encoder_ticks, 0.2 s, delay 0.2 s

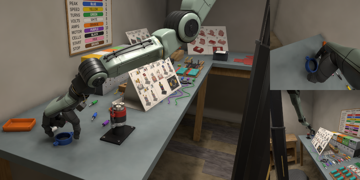R joints -37 30 46 -35 -53 48, 649 316 29, 1 -17 -98, 100 2 0, 47, tips 19 11 148, 19 101 150, 8 53 90, -14 48 79. Torso joints 819. Base. Camera 304 975 443, 14 -93 -34, -99 -15 1
1629,2388,2566,1648,1441,2594,47,19,11,148,19,101,150,8,53,90,-14,48,79,819,0,0,2048

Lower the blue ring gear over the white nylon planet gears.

1629,2398,2529,1635,1464,2615,47,19,10,148,19,101,150,8,53,90,-14,48,79,819,0,0,2048
